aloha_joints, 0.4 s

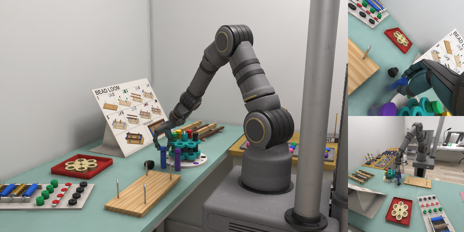R joints 29 25 -5 113 67 24 -94, 478 -189 85, 0 0 -100, 100 3 0, 20, tips 13 23 105, 18 56 105, 3 56 105. Torso joints 538. Base. Camera -102 894 501, 43 -87 -23, -90 -44 -1
[0.505, 0.437, -0.084, 1.976, 1.174, 0.417, -1.635, 0.25, 0.013, 0.023, 0.105, 0.018, 0.056, 0.105, 0.003, 0.056, 0.105, 0.538, 0.000, 0.000, 0.000]

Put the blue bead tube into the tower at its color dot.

[0.499, 0.431, -0.092, 1.972, 1.157, 0.424, -1.615, 0.04, 0.013, 0.030, 0.103, 0.018, 0.051, 0.104, 0.003, 0.054, 0.104, 0.538, 0.000, 0.000, 0.000]
